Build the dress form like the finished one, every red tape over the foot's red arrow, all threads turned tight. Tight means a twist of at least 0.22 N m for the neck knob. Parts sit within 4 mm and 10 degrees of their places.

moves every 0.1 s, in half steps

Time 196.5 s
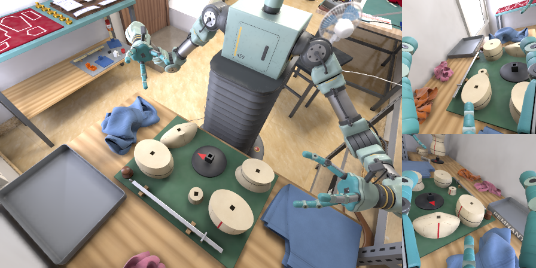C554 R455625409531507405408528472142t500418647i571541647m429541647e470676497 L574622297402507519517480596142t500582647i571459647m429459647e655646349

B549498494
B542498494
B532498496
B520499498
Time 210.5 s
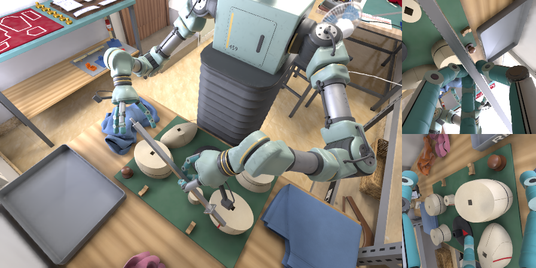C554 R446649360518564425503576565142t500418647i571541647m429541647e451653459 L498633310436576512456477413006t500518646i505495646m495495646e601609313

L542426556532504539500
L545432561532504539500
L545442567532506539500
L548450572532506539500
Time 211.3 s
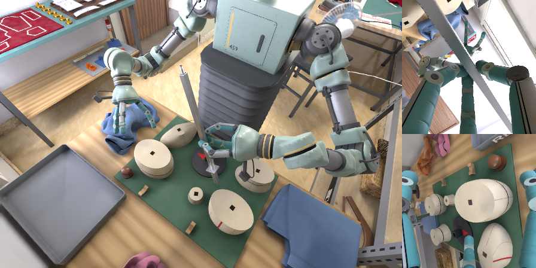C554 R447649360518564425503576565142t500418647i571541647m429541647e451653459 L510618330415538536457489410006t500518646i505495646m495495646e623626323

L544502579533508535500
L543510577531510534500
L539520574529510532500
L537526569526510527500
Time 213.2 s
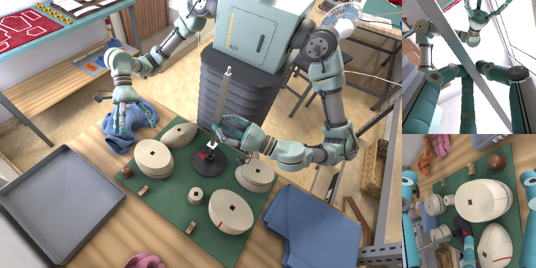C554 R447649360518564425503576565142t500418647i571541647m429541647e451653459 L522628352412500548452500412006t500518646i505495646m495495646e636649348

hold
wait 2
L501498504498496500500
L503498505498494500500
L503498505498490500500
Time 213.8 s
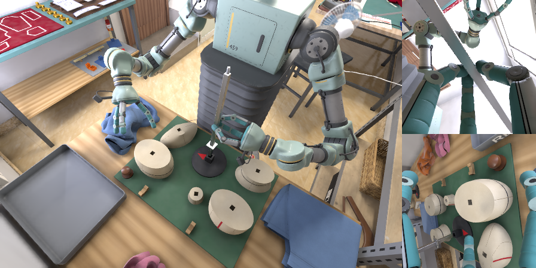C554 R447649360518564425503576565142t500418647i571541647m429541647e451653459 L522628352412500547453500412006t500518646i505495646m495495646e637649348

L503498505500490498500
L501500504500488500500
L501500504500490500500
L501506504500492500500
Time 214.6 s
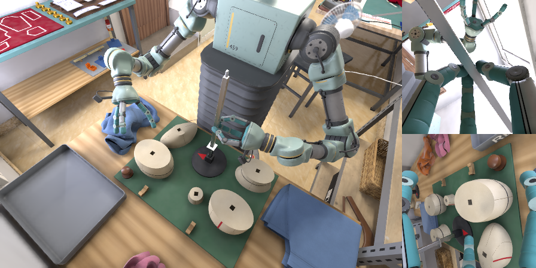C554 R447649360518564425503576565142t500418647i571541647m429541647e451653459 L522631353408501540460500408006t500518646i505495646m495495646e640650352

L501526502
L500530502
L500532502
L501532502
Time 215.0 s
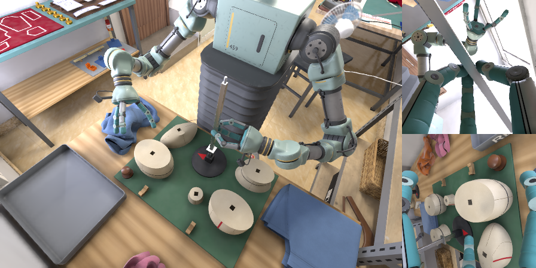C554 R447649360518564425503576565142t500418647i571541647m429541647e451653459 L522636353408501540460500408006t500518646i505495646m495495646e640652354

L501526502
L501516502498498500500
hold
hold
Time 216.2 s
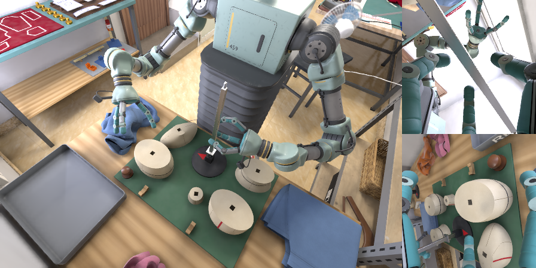C554 R447649360518564425503576565142t500418647i571541647m429541647e451653459 L522640352408501539461500408066t500543646i534480646m465480646e640653356

L530498489t500500501
L546498480496502499500i501499500
L556498475492502498500t500499500
L556498475487502495500
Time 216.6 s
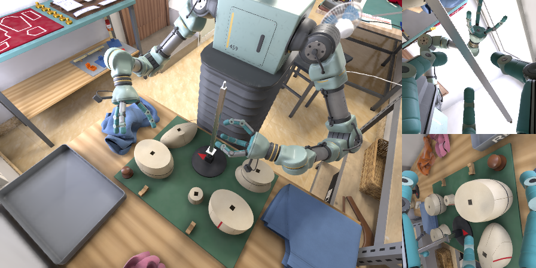C554 R447649360518564425503576565142t500418647i571541647m429541647e451653459 L529640349408503540460498408069t500542647i537479646m463479646e645650356

L545498478485502494500
L528498486
L514498495
L506498500496500499500
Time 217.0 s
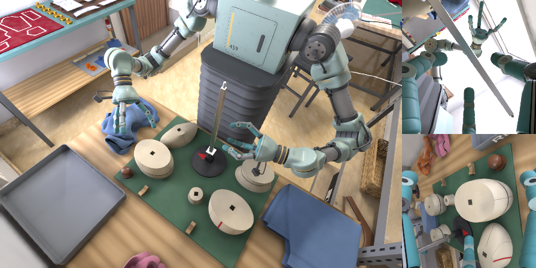C554 R447649360518564425503576565142t500418647i571541647m429541647e451653459 L534641347409507540459494409069t500542646i537479646m463479646e650646355

hold
hold
hold
hold
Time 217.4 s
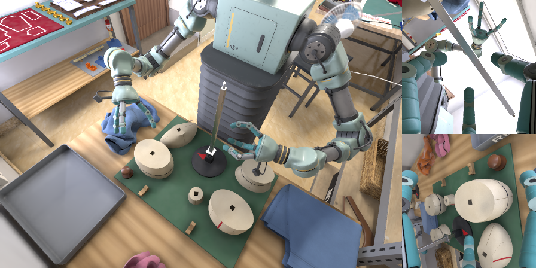C554 R447649360518564425503576565142t500418647i571541647m429541647e451653459 L534641347409508540460493409069t500542646i537479646m463479646e650646355

hold
hold
hold
hold
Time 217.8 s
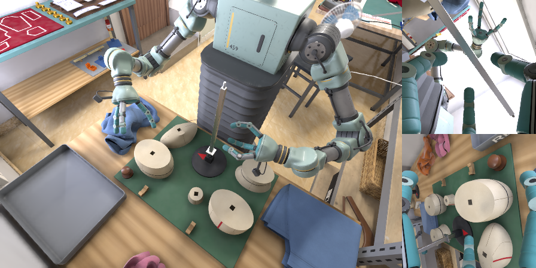C554 R447649360518564425503576565142t500418647i571541647m429541647e451653459 L534641347409508540460493409069t500542646i537479646m463479646e650646355

hold
hold
hold
hold
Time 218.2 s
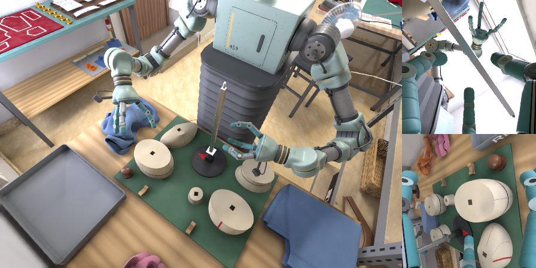C554 R447649360518564425503576565142t500418647i571541647m429541647e451653459 L534641347409508540460493409069t500542646i537479646m463479646e650646355

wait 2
Rt500498499i502501499m498501499
Rt500491495i508505495m492505495
Rt500482488i517510489m483510489
Rt500477484i521512485m479512485
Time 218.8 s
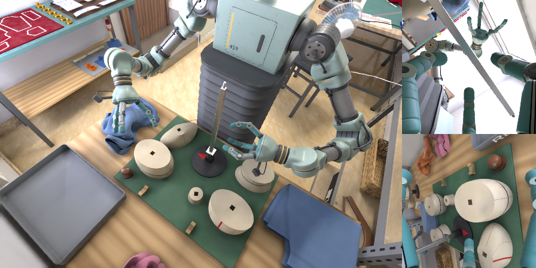C554 R447649360518564425503576565142t500409641i579545642m421545642e451653459 L534641347409508540460493409069t500542646i537479646m463479646e650646355

Rt500482485i517510486m483510486
Rt500491491
hold
hold
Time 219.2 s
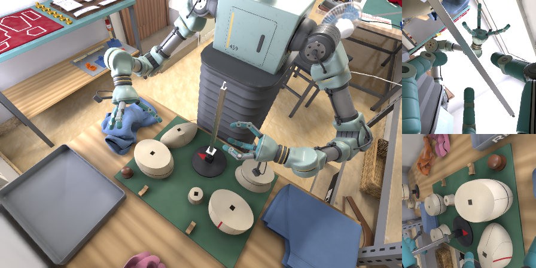C554 R447649360518564425503576565142t500393628i595555629m405555629e451653459 L534641347409508540460493409069t500542646i537479646m463479646e650646355

hold
R504502501502502500500t500506506i495497504m505497504 L512500493498500500500t500509500i508496500m492495500e503500505
R508510500e497496503 L527502484494498499500t500517500i515492500m485491500
R513516499504502501500i495497504m505497504e492494506 L541504475487498495500t500523500i521488500m479488500
R515522499508502502500t500503503i496497503m504497503e490492506 L551506469480498489500t500523500i523487500m477487500
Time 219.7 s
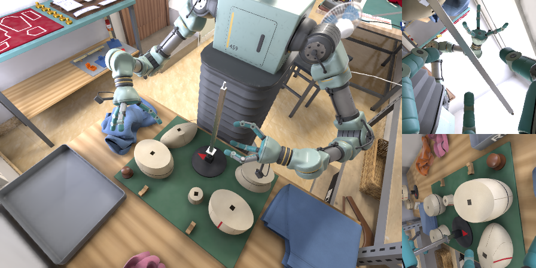C554 R448651360517565426503575566142t500398633i590552633m410552633e451653460 L537641344408510539460491409101t500559647i550471647m450471647e652644356

R517524498510502502500t500504502i497498502m503498502e492492500 L559508463471498485500t500517500i517490500m483490500
R519528497512502501500t500513507i485492509m515492509e488490497 L564508458464498481500t500511500
R522532495514504501500t500503501i498499501m502499501e484484496 L571510456460498478500t500506500
R522534495516504502500t500496498i502501498m498501498e480480497 L573508454458500477500i501499500
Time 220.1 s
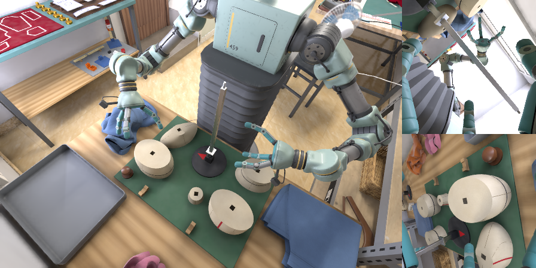C554 R450656359516570430503571571142t500407638i581547639m419547639e449651460 L547643338410525535460479411139t500578647i567461647m433461647e660634354

R522536495516504504500e477476494 L574508452458502477500t500500499
R522536495516504504500e477476492 L574508452459504475500t500499500
R521534497516504504500e480480489 L572510452459504475500
R519530497514504503500e485484486 L571508454461504476500
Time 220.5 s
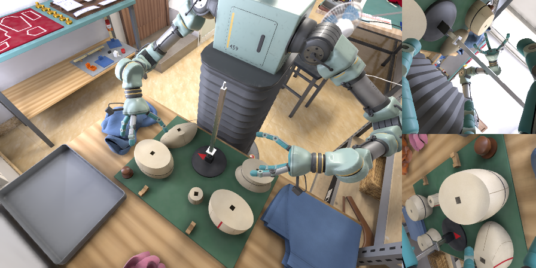C554 R454662358513576436504564577142t500400635i586550635m414550635e446648460 L559646330414543528455465418140t500578647i568461647m433461647e668620352

R519528499512504503500e489486485 L566508459465506477500
R517526498512504501500e491488485 L561506463468506478500
R515522499510504500500e491488485 L554506466472506481500
R513522499510502500500e491490485 L548506471477506484500
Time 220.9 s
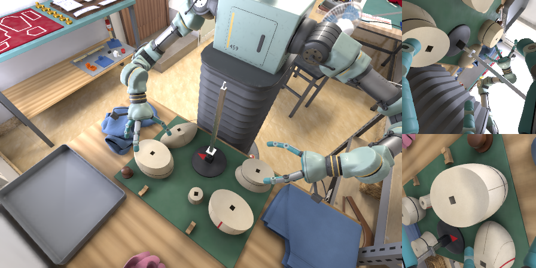C554 R456666358511580441505559581142t500400635i587550635m413550635e444646458 L569648323421558521448456426140t500578647i568461647m433461647e672610351

R513518499506502501500e492490490 L544506474483504487500
R511516499e494492492 L536504478
L526502486493502494500
hold
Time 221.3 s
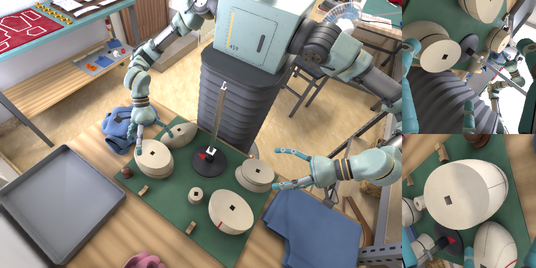C554 R458670357510582443505557582142t500400635i587550635m413550635e443644457 L575649318425564518444454431140t500578647i568461647m433461647e674607352

R501500502500500500500
hold
hold
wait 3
R497496503 L499496504
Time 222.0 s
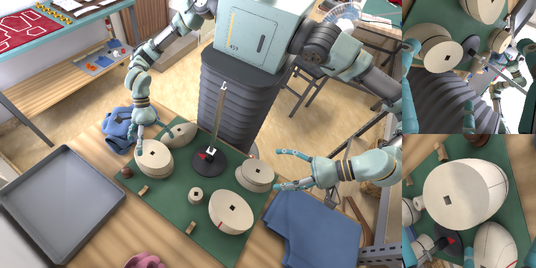C554 R458670357509582443505556582142t500400635i587550635m413550635e443644457 L576650318426564518444454431140t500578647i568461647m433461647e674607352

hold
hold
R499498504
L501496504
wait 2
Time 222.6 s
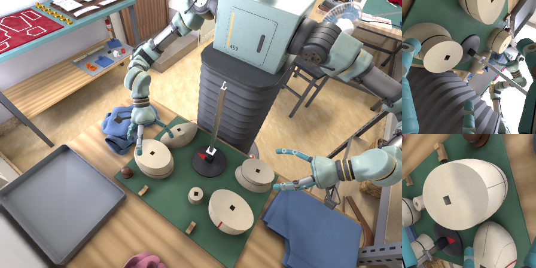C554 R458670358509582443505557582142t500400635i587550635m413550635e443644457 L576649318426564518444454431140t500578647i568461647m433461647e674607352

R502514490t500505504i496498504m504498504
R506528477t500506504
R510542467t500506504i495497504m505497504
R508546467t500505503i495497504m506497504e517514471
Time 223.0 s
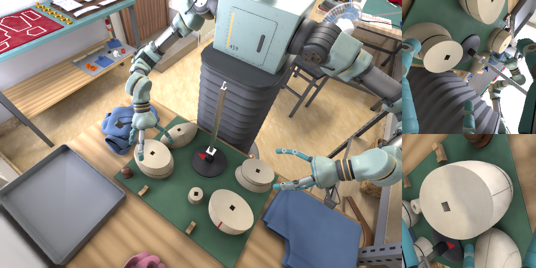C554 R459674354510582443505556582142t500406639i582548638m418548639e444646455 L576650318426564518444454431140t500578647i568461647m433461647e674607352

R507542473t500504503i495497504m505497504e510506476
R503532480500500500500i496497503m504498503e504500483
R501518488t500503502i495497503m504498503
Rt500503502i496497503m504497503
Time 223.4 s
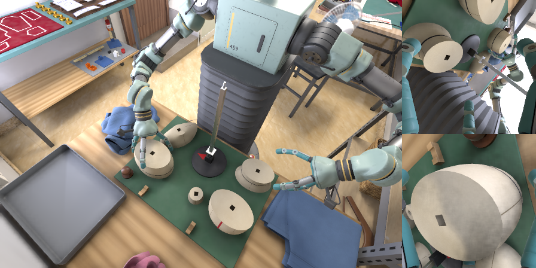C554 R460680350510582444505556583142t500410642i578545642m422545642e446647452 L576649318426564518444454431140t500578647i568461647m433461647e674606352

Rt500504503i497498503m504498503
Ri497499502m504498503
Rt500504502i495498503m504497503
Rt500504502i494497502m505497502
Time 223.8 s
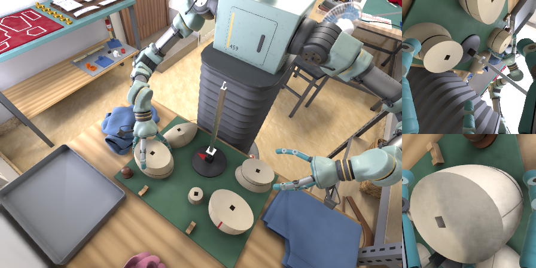C554 R460680350510582444505556583142t500415645i573542646m428542646e446647452 L576650318426564518444454431140t500578647i568461647m433461647e674607352

Rt500504502m506497501
Rt500504501i496498500
Rt500504500i496497500m499500500
Rt500504500i496497500m499500500
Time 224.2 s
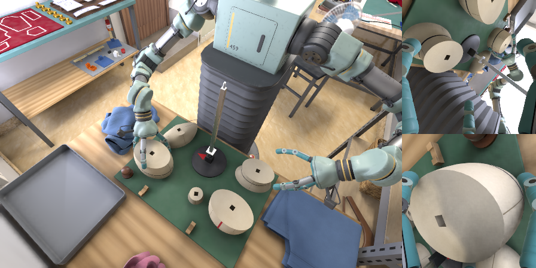C554 R460680350510582444505556583142t500420646i566538646m430541646e446647452 L576650318426564518444454431140t500578647i568461647m433461647e674607352

Rt500499500i495497500
Rt500505502i493496502m508495503
Rt500518505i479488505m523486506
Rt500529505i464479503m538478505
Rt500532504i460477501m542476503
hold
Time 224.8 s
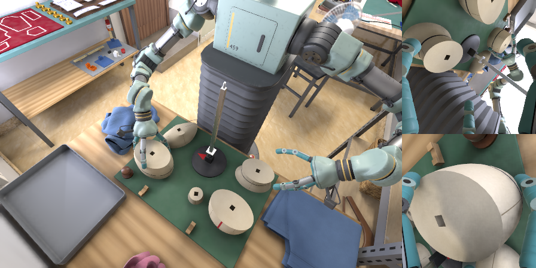C554 R460680350510582444505556583137t500422647i563536647m432539647e446647452 L576650318426564518444454431140t500578647i568461647m433461647e674606352

hold
R501484504 L499496504
R501466502
R508438502502496500500
R514414501501492502500
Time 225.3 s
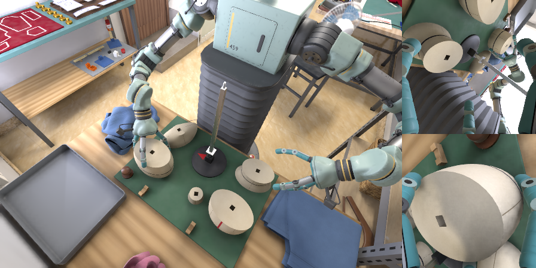C554 R460676350510582444505556583137t500423648i563537647m432540647e444645451 L575650318426564518444454431140t500578647i568461647m433461647e674606352

R524390502505482503500
R529376501507472506500
R529364499511462507500
R527362498513454507500
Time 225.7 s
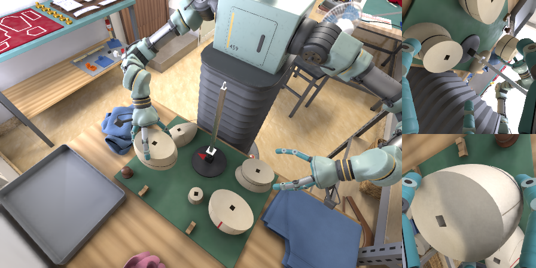C554 R464659350514584448493553585137t500423648i563537647m432540647e437634444 L576649318426564518444454431140t500578647i568461647m433461647e674606352

R525360500511452507500e464392429
R523360499511450505500e472392431
R523360499509450504500
R521358499509448504500
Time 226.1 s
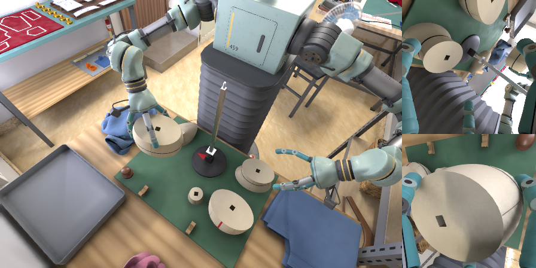C554 R468638349523588459468547583137t500423648i563537647m432540647e432616433 L576650318426564518444454431140t500578647i568461647m433461647e674607352

R523358499508448502500
R523360499506448501500i460478500m542474503
R523360499504450499500
R525360498504450499500e513384448
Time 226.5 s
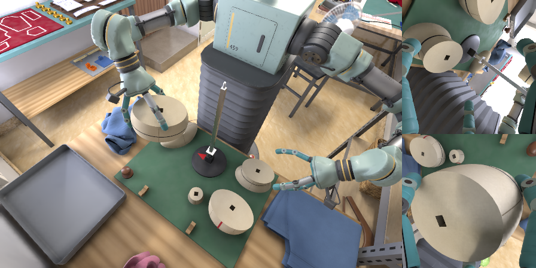C554 R472616349532590471445543572137t500423648i563537647m432540647e431597424 L576650318426564518444454431140t500578647i568461647m433461647e674607352

R529360499503450497500e521388448
R533362498503448497500e532388444
R537364499501448494500e537386449
R544368498502448492500
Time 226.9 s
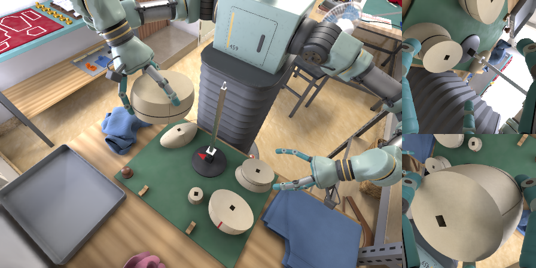C554 R477595348540590483428542555137t500423648i563537647m432540647e435579415 L576650318426564518444454431140t500578647i568461647m433461647e674606352

R552370498500450492500
R562374499499450489500
R575384498497450489500
R587394499497450487500
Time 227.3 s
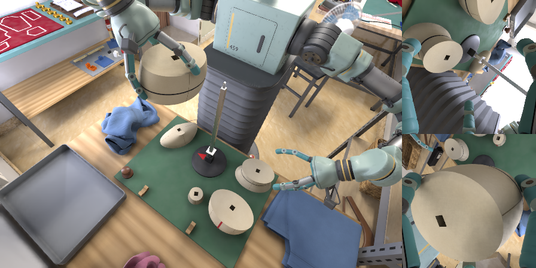C554 R487575348548588496418546533137t500423648i563537647m432540647e443561408 L576649318426564518444454431140t500578647i568461647m433461647e674607352

R599412498497452487500
R608434498497454487500
R612462499497460487500i460479500m542475503
R607486500497468489500
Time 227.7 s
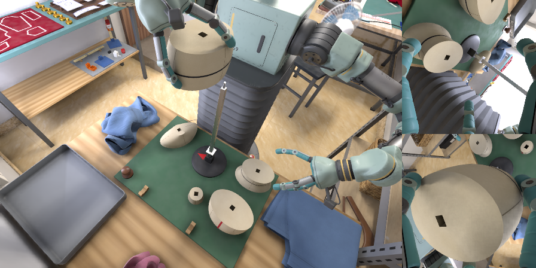C554 R503564347553584508415552510137t500423648i563537647m432540647e455551400 L576650318426564518444454431140t500578647i568461647m433461647e674607352

R592508502498478491500e540530454
R571524503498486493500
R547532503499492496500
R526532504
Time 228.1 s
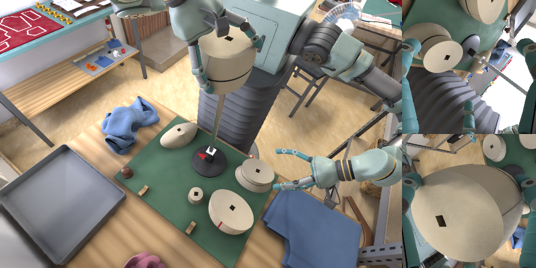C554 R516567347555582512417556501137t500423648i563537647m432540647e460557394 L576650318426564518444454431140t500578647i568461647m433461647e674606352

hold
R505510505
hold
hold
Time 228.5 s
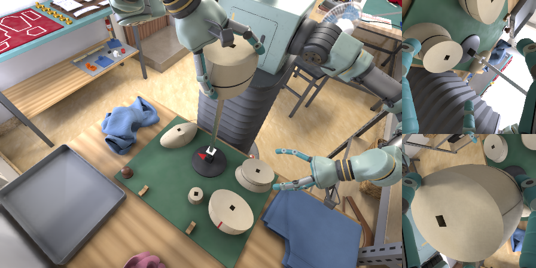C554 R518570347556582513417556501137t500423648i563537647m432540647e460560393 L575649318426564518444454431140t500578647i568461647m433461647e674606352

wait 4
R497496505
hold
hold
hold
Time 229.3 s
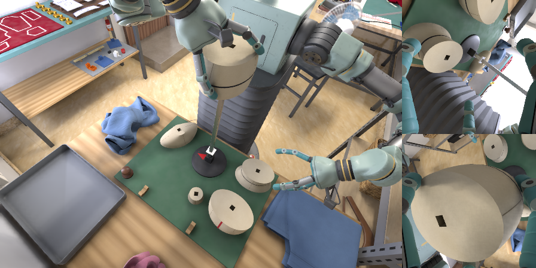C554 R517570347556582513417556501137t500423648i563537647m432540647e459560393 L576649318426564518444454431140t500578647i568461647m433461647e674606352

hold
R501502504
R503508505
R503516503t500529504m543475503
R501518502
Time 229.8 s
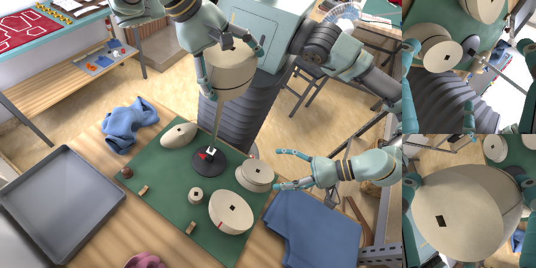C554 R518572347556582513417556501137t500423648i563537647m432540647e459561393 L576650318426564518444454431140t500578647i568461647m433461647e674606352

R501522504
R501524504
R501524504
R499526504
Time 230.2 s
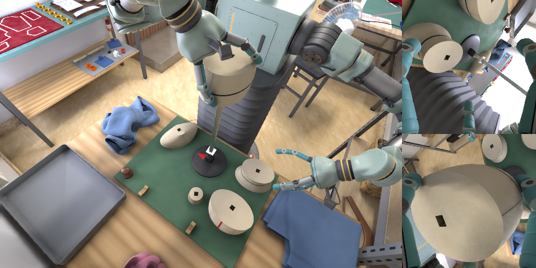C554 R518576347556582513417556501137t500423648i563537647m432540647e458564393 L576649318426564518444454431140t500578647i568461647m433461647e674606352

R499528504
R499532506
R499546506
R499560504
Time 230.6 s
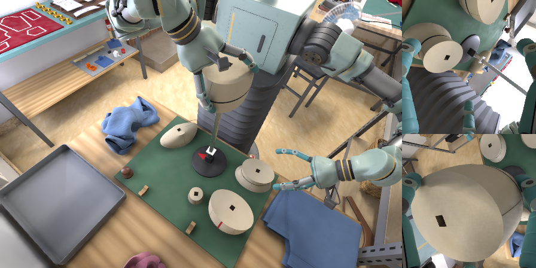C554 R518582347556582512417556501137t500423648i563537647m432540647e457569393 L576649318426564518444454431140t500578647i568461647m433461647e674606352

R499582504
R499600504500498498500e487586501
R499612504
R499618504
